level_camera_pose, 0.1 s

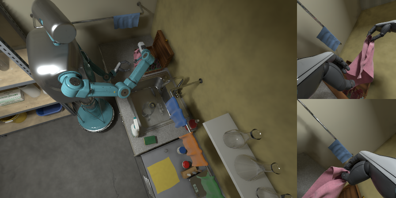R 67 911 828, -6 87 49, -24 -49 84, 0, tips 15 43 122, 21 55 124, 4 54 123. L -13 1109 796, 99 10 12, 6 47 -88, 32, tips 15 -23 124, 21 -70 125, 4 -70 125. Base. Camera 1278, 14 91 40, 99 -15 0
R517728457494587549476451584000t500500500i500500500m500500500 L497777449599510512506547412032t500500500i500500500m500500500 B500500500

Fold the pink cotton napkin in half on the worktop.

Rt502512495i499491497m500498499 L499777449599509512507538408032
